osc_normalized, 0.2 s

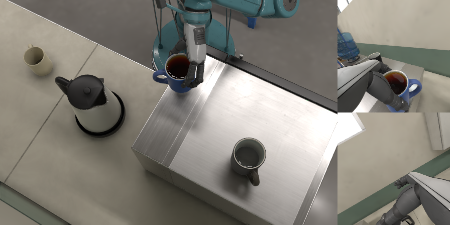R 506 -186 585, 45 81 -39, 85 -52 -11, 96, tips 15 -12 123, 21 106 124, 4 106 125. L 535 241 399, 41 -28 -87, -57 -82 0, 72, tips 15 -3 126, 21 -89 126, 3 -91 125. Camera 904 479 1312, -26 -21 -94, -48 87 -6

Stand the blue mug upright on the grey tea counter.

[0.000, 0.000, 0.000, 0.000, 0.000, 0.000, -1.00, 0.000, 0.000, 0.000, 0.000, 0.000, 0.000, 0.000, 0.000, 0.000, 0.001, -0.179, 0.030, 0.000, -0.001, -0.084, -0.21, 0.000, 0.000, 0.000, 0.000, 0.000, 0.000, 0.000, 0.000, 0.000]
